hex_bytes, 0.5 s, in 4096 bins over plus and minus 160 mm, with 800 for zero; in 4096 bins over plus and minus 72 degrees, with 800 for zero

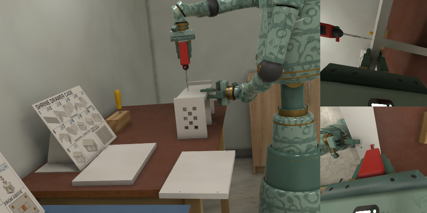R 100 152 1823, 0 100 1, -98 0 22, 42. L 168 335 1777, -89 1 46, 0 100 -1, 17. Base. Camera 1297, -2 21 98, 99 11 0

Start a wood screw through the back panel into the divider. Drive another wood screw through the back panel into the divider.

7FC7FE8987FE7FC7FCB5E8058017FD8017FC7F8FFF800800800
